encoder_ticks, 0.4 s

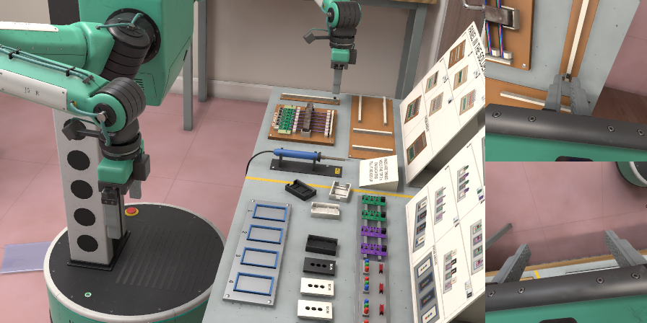R joints 65 131 -68 116 106 -85 -12, 208 -661 928, 0 0 -100, 0 100 0, 110. L joints 96 43 -101 108 -85 76 -115, 553 165 824, 0 -11 -99, -2 99 -11, 13. Torso joints 492. Base. Camera 543 -1580 1621, -12 85 -52, 99 16 3
2784,3538,1274,3373,3250,1083,1911,110,3139,2541,903,3279,1076,2918,741,13,492,0,0,2048

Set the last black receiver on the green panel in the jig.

2784,3538,1274,3373,3250,1083,1911,110,3131,2541,899,3274,1068,2913,725,13,492,0,0,2048
